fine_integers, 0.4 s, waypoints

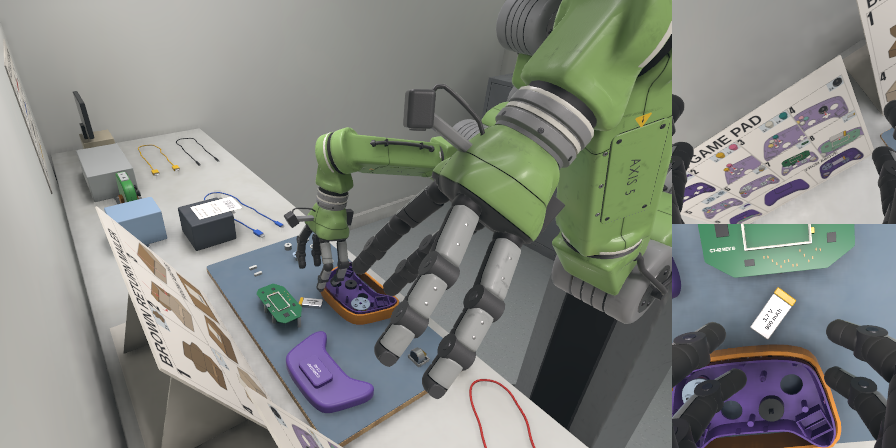R 528 -111 86, 19 6 -98, 28 -96 0, 66, tips 18 -46 147, 18 36 146, -18 37 147, -18 -36 147. L 554 361 401, 64 12 -76, -16 -94 -29, 126, tips 18 74 147, 18 -74 147, -18 -74 147, -18 74 147. Base. Camera 654 596 622, -19 -84 -51, -98 22 0
52810,-11088,8566,-30650,-4391,-3051,6588,1843,-4586,14672,1842,3602,14650,-1842,3693,14662,-1842,-3581,14653,55404,36101,40069,-27307,3697,-9695,12610,1842,7401,14657,1842,-7408,14653,-1842,-7408,14653,-1842,7409,14653,0,0,0

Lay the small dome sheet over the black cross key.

54435,-14567,8703,-30427,-3999,-4508,3998,1842,-2827,14675,1842,2593,14657,-1842,2665,14672,-1842,-2573,14661,55408,36090,40070,-27305,3697,-9690,12610,1842,7402,14656,1842,-7410,14652,-1842,-7410,14652,-1842,7410,14652,-1,-25,0
